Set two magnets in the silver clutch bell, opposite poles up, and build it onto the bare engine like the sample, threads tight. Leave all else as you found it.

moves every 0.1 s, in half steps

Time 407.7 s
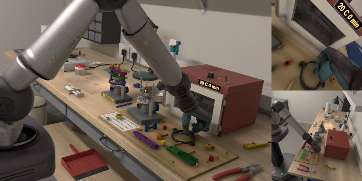C518 R558619475500600500580500560000t518539606i519555608m506543573r490540564l478539558e484504423

R499490499m500500497r500500497
R499482499m500500497r500500497l501501498
R499474499m500500497l501500498
R500468497m500500497r500500497l500500498
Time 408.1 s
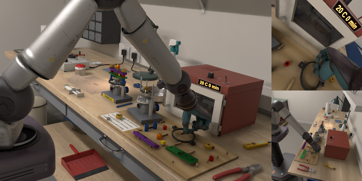C518 R557617475500600500580500560000t518540606i520555608m506543569r490540561l479540555e483503423

R500462494500506500500
R498458490500514500500m500500497r500501497l500500498
R498464487500528500500
R495472485500540500500m500500497l500501498
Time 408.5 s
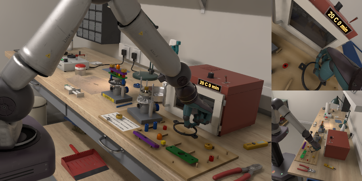C518 R558611474500600500584500555000t518540606i520555608m506544566r490541558l479540553e478500425

R497484483500552500500
R497490483500558500500m500501498r500501499
R498492482500564500500
R499494480499564499500m500501499r499501499l500501499
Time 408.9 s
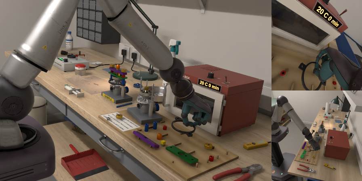C518 R557609471499600500596501528000t518540606i520555608m506544563r490541557l478541552e469499441

R498496479499566499500
R499498480499564499500
R499500480499560499500
R498506482499552499500r500501499
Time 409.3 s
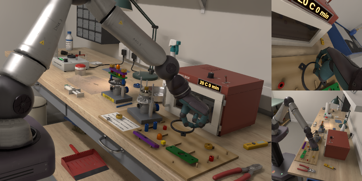C518 R557609469499600501600501497000t518540606i520555608m506545563r490542556l478542551e459504461

R498516484500536497500
R498522490500520497500
R498520493
R500512494
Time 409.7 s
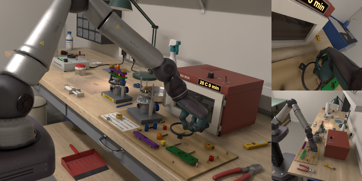C518 R557612467500600500597500477000t518540606i520555608m506545563r490543556l478542551e457510469

hold
hold
hold
hold
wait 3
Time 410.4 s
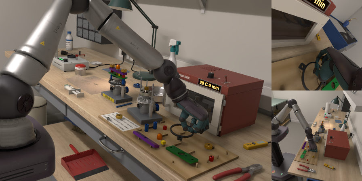C518 R557613466500600500597500477000t518540606i520555608m506545563r490543556l478542551e457510469

R499508499500514500500
R499518499500526500500
R499524501500524500500
R500524500500516500500t502505498i500494497
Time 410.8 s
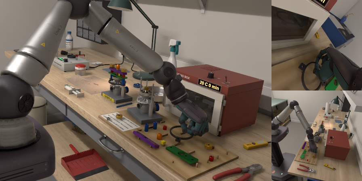C518 R557616467500600500594500467000t518540606i520555608m506545563r490543556l478542551e456515474

R500518497t501502499i500498499
Rt500499500i500501500
Rt499497500i500503500
Rt499494501i500505500
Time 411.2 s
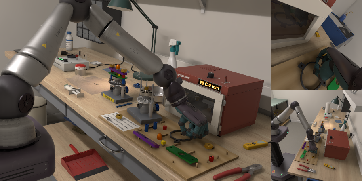C518 R557618467500600500594500465000t518538606i520557608m506545563r490543556l478542551e456517476

Rt500493500i499506500m500499505r500499504l501498504
Rt500495500i498505500m500499506l500499503
Rt500498500i498502500m500500506r500498506l501498505
R499496499m500500506r500499503l500500503
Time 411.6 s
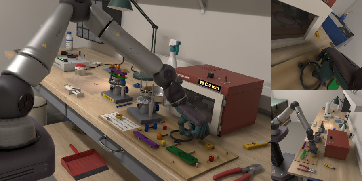C518 R557618467500600500594500465006t518532606i518562608m506544569r490541561l478540556e456517476

R494486497500498500500m500500505l500500503
R490474499500492500500r500500502l500500502
R482468499500476500500m500500502
R476470499500458500500r500500502l501500501
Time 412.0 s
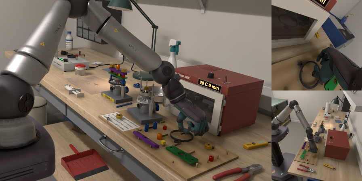C518 R555614467500600500596500472006t518532606i518562608m506544574r490540563l478540558e455514474

R472472498500444500500r500500502l501500501
R470474500500436500500r500500502
R469474501500434500500r500500502l500499501
R469474504501436499500
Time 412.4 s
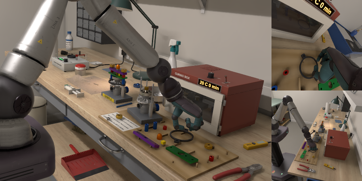C518 R550611467499600499600501505006t518532606i518562608m506544574r490540566l479539559e458501457

R473474502501446499500
R479478502501458499500
R486484500501474499500
hold
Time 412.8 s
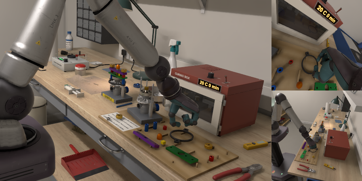C518 R547608468500600500596500527006t518532606i518562608m506544574r490540566l478539560e461494440

hold
hold
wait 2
Rt500499501i499501502m500500501
Rt500492509i499510511m499501512
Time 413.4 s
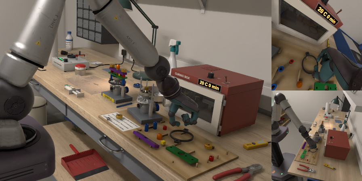C518 R547608468500600500596500528006t518532607i518562609m506544574r490540566l478539560e461494438

Rt500477517i499525517m498510532
Rt501464515i502535513m498538546
Rt498466506i506527504m500559535
Rt497479500i506515499m502546515
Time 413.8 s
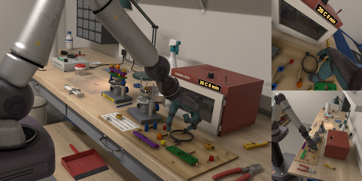C518 R547608468500600500596500528078t518497624i519600626m504579624r490540566l478539560e461494438

Ri504506498m502527501
hold
hold
Rm500501501
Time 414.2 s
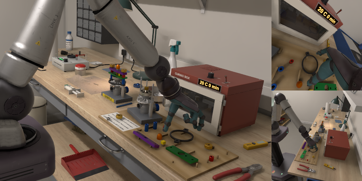C518 R547608468500600500596500528096t515488623i523602626m506606625r490540566l478539560e461494438

hold
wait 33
R502510504500504500500t500506502i501497500m500495500
R503520511500510500500i501497500
R503530514500510500500t500505501i501499499
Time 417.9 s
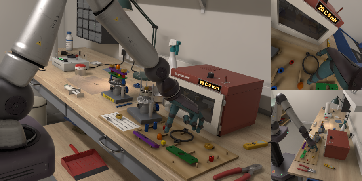C518 R547610469500600500597500526091t515493625i524595627m506602626r490540566l478539560e462495440

R503530511500508500500t500501500i500506498m500501499
R502530504t500505501i500505499m500499500r500500499l501500499
R501526501t500501500i500506498m501500500r500499500l501500500
R500518500t500504501i500504499m500497500r500500499l500500499
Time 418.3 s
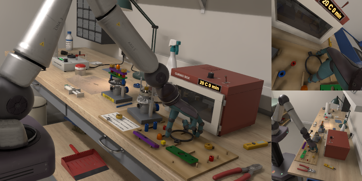C518 R548614470500600500597500523089t515496625i524600626m506601625r490540566l479539559e464498445

Rt500498499i500501499m500498500r500500501l500500501
Rt500501500r500501500l500501500
Rt500506501i500497501m500497501r500501498l500501498
Rt500503500i500496500m500495500r500500501l501500500
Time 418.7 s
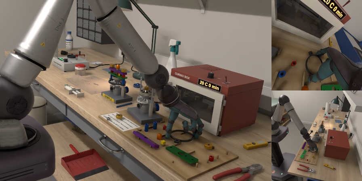C518 R548615470500600500597500523084t515500626i523599626m506598626r490541565l478540558e464498445

Rt500501499r500499501l500499501
Rt500499499i500499499m500496500
Rt500502499i500498499m500495500
Rt500504500i500496500
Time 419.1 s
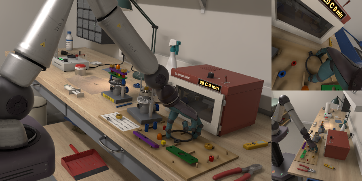C518 R548615470500600500597500523079t515500625i523595626m506593626r490540566l478539560e464498445

Rt500499500i500496500m500500499
Ri500495500m500501500
Rt500504500i501500500m500499500
Rt500511500i500499500m500496500r500501498l501501499
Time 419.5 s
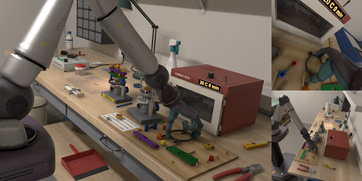C518 R548615470500600500597500523077t515500624i524593625m506593625r490540566l478539560e464498445

Rt500515501i500497501m500494500r500500497l501501497
Ri499494501m500494500r500500497
R499496499i499492501m500492500r500500497l501500497
R499484499t501512500r500500497
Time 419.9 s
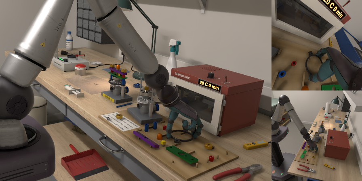C518 R548615470500600500597500523075t515502625i524592626m506592625r490540562l479539556e464498445

R499466499r500500497l500500498
R499438499i499494500r500500497l500500498
R500412497
R500382497m500494499r500501497l500501498
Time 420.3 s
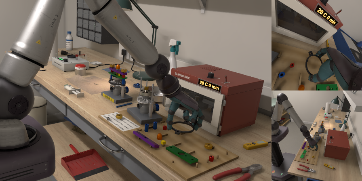C518 R548605470500600500597500523075t516502624i523592625m506592626r490540559l479540554e459495443

R497358500
R486344515500494500500
R473346535500486500500r499501499l500501499
R448380570500458500500
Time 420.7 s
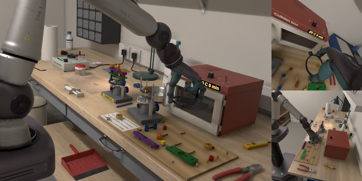C518 R546585472500600500597499526075t516502624i523592625m506592625r490541557l478541552e448489437

R428420603499432501500
R412458626499414501500r500501499l500501499
R407480635500408500500
R409492632503408500500
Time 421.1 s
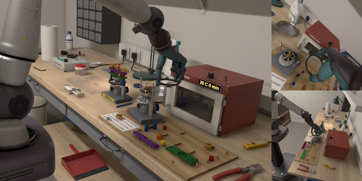C518 R532575493500600499575501566075t516502624i523592625m506592625r490542556l478542551e445487430

R415498620503414500500
R431502597503430500500
R447504574501450501500
R465512549501470501500
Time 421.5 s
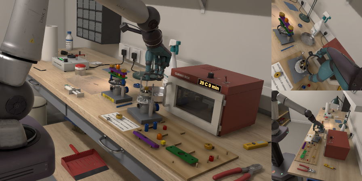C518 R522575508500600499546500589075t516502624i523592625m506592625r490542556l478542551e449488431

R478518529
R488516513
hold
hold
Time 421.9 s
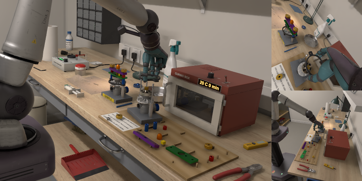C518 R520577511500600500542500591075t516502624i523592625m506592625r490542556l478542551e451489432

R499500499
hold
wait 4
R490498493501500501500
R484496488503498503500
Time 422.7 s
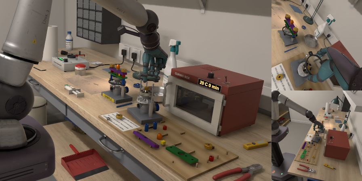C518 R520577511500600500542500591075t516502624i523592625m506592625r490542556l478542551e451489432

R484502488
R490506490
R496508496t499513500m501494500r500501500
hold
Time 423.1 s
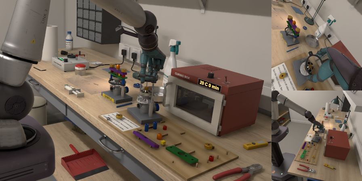C518 R517578510499600501541500591075t515502624i523592625m506592625r490542556l478542551e450488431

hold
hold
hold
R500504497
R500510497
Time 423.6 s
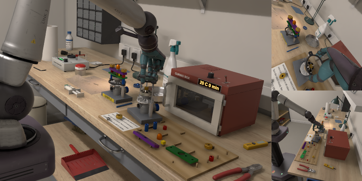C518 R517579510498600501541500591075t514502624i523592625m506592625r490543556l478542551e450488431

R500510497t502513501m500493500
hold
hold
hold
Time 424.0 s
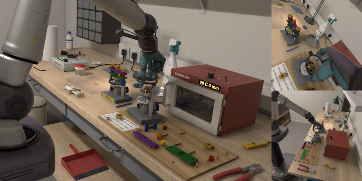C518 R518580510498600501541500591075t516502625i523592625m506592625r490543556l478542551e451489431

hold
R500502497
R500506497
hold
hold
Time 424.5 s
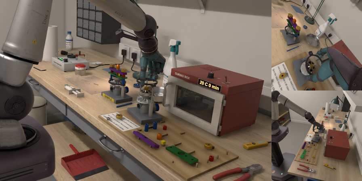C518 R518581510498600501541500591075t516502625i523592625m506592625r490543556l478542551e451489431

hold
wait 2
R499514499
R499532499
R499550499
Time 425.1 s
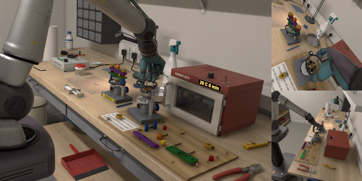C518 R518584510499600501541500591075t516502625i523592625m506592625r490543556l478542551e452489432

R500558497
R498562496
R500560497
R498550496
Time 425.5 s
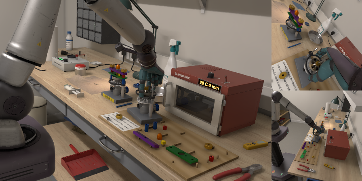C518 R518594510498600501541500591075t516502625i523592625m506592625r490543556l478542551e457491434

R500538497t500510500i499495500m500495500
Rt500503500i500498500m500498500
Rt500499500i500501500m500501500
Rt500497500i500503500m500503500
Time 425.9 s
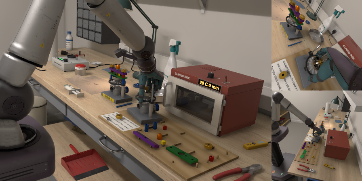C518 R518598510498600501541500591078t516500624i524593625m506593625r490543556l478542551e460492434

Rt500496500i500505500m500505500
hold
Rm500503500r500500503l500500502
Rr500499504l501498505
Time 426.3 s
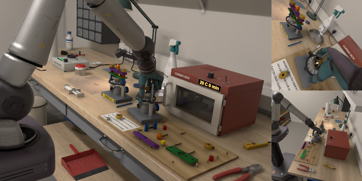C518 R518598510498600501541500591086t516496624i524598625m506597625r490543558l478542552e460492434

R500496497r500496505l501497506
R500480497r500498505l500499503
R500460497t499499500r500500504l500500502
R498426496r500501503l500500502
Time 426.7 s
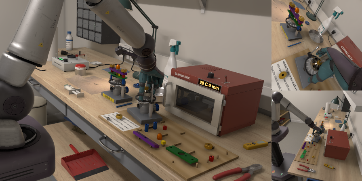C518 R518594510498600501541500591087t515496624i524598625m506598625r490541564l478540557e458492434

R497402492500502500500t500506500i500493500m500494500r500500503l501499503
R497396480500516500500t500512500i500487500m500488500
R495406465500532500500t500512500i500488500m500488500
R496426455500548500500t500511500i500488500m500488500
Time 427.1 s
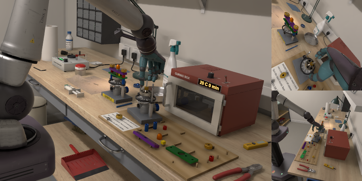C518 R517579507499600501550500587063t515507624i524585625m506586626r490540566l479539560e449488430

R496446449500560500500t500511500i500488500m500488500
R496464449500570500500t500510500i500488500m500488500
R496476452500576500500t500510500i500488500m500488500
R494486448500580500500t500510500i500495500
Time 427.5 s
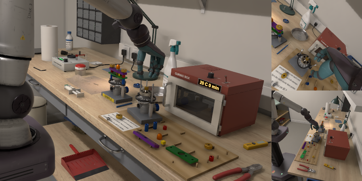C518 R516573499499600501578500562035t515520625i524569625m506570626r490540566l479539560e438485426

R494492442500584500500t500510500i500495500m500494500
R495498438499590499500t500501499m500498499
R495502435499596499500t500505498i500493499m500495498r500500498l500500498
R496510434497602497500t500502500i500499500m500499500r500499500l501500500
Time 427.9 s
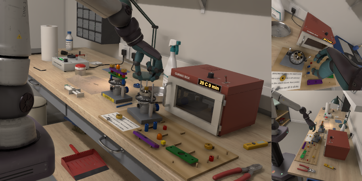C518 R515573490499600501598501518022t515527623i524564625m506565624r490540565l479539559e433485424

R496518434497604497500t500506500i500499500m500498500r500500499l500500499
R497536436497596497500t501509498i499498499m500497499r500500497l500500498
R495554441499582499500t500499500i500499500m500499500r500500501l500500501e502510559
R496582452499556499500i500502501m500502501r500500502
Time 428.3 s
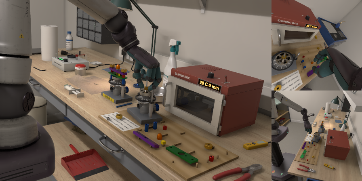C518 R515579481500600501595500469017t516531623i523563625m506563624r490540565l479539559e432485430

R496604463r500500502
R498616479i500501500
R498612487
R498592493
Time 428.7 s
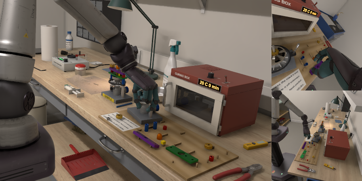C518 R515597477500600500592500460022t515528624i523565625m506565625r490540566l479539560e434489442

R498566496
R498538496
hold
R498506496
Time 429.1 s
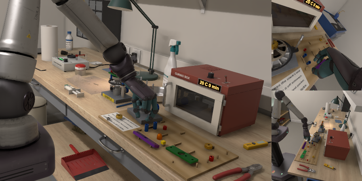C518 R515604477500600500592500460022t515528624i523565625m506565625r490540566l479539560e435491448

R500502497
hold
hold
hold
R510510504
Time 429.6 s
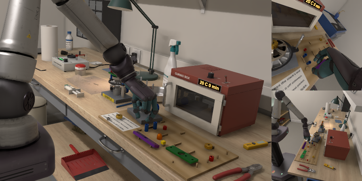C518 R515604477500600500592500460022t515528624i523565625m506565625r490540566l479539560e436491449

R519522512
R522534512
R517538511
R510536504
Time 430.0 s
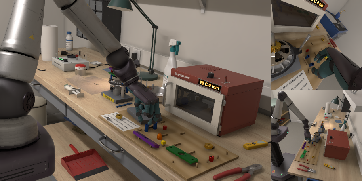C518 R518608479500600500592500460022t515528624i523565625m506565625r490540566l479539560e438494454

R504532501
R501522499
R500512497t500504500i500495500m500495500
hold
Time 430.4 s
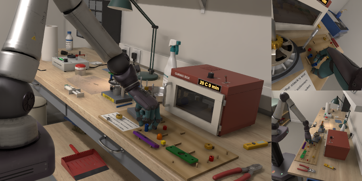C518 R518613480500600500592500460020t515529624i523564625m506564625r490540566l479539560e439496458

Ri500495500m500495500
Rt500503501i500495500m500495500
Ri500495500m500495500
Rt500504500i500495500m500495500
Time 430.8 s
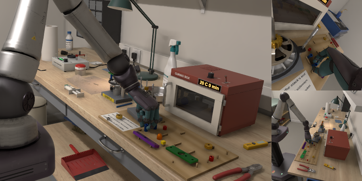C518 R518613480500600500592500460010t515533625i524557626m506557626r490540566l479539560e439497458

Rt500502500i500496500m500495500
Rt500504499i500498499m500499499
Rt500508497i499497498m500498498r500500499l500500499
Rt501511497i499497498m500498498r500500497l500500497
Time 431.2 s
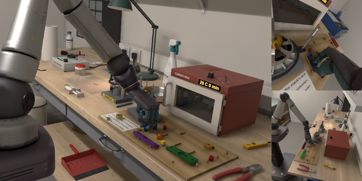C518 R518613480500600500592500460007t515534625i524556625m506556625r490540566l479539559e439497458

R500496497t501509497m500496498l501500497
R500482497t501507498i499495499r500500497
R500464497r500500497l501501498
R500442497t499505499m500497499r500500497l500500498
